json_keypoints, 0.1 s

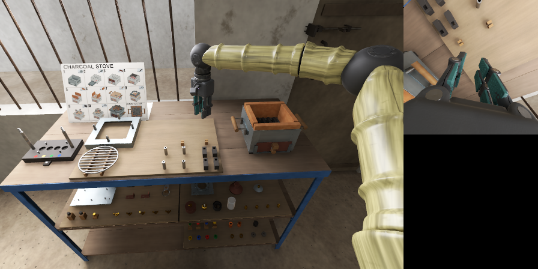R 840 -124 160, 0 -1 -100, 79 61 0, 31. Base. Head -9 39. Camera 135 -13 617, 76 -12 -64, -15 -99 0
{"arm": {"points": [840.1, -123.4, 280.2, 820.1, -139.6, 160.3, 860.0, -108.6, 160.1]}, "base": [0.0, 0.0, 0.000], "head": [-0.151, 0.689]}

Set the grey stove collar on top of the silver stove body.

{"arm": {"points": [848.4, -91.8, 277.8, 825.0, -100.9, 157.8, 871.8, -81.7, 157.9]}, "head": [-0.148, 0.689]}
